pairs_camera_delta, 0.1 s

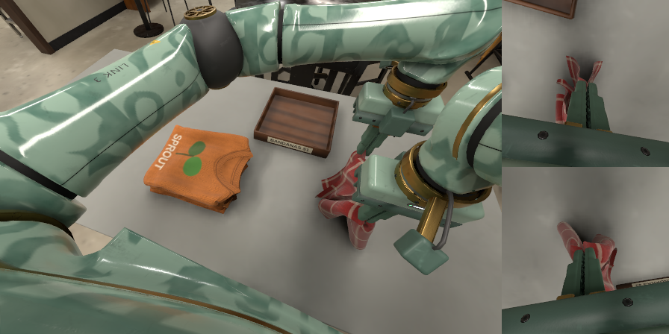R 191 76 317, 2 49 87, -95 -27 17, 2. L 229 -38 392, -1 58 81, 95 27 -17, 2. Base. Camera 456, 0 -54 -84

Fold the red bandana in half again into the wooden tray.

R: position x=+0 y=-8 z=-11 grip=-2 | L: position x=+1 y=-7 z=-12 rotation rx=-0.1 ry=+0.0 rz=+0.0 grip=-2 | base forward=+0 left=+0 turn_left=+0.0
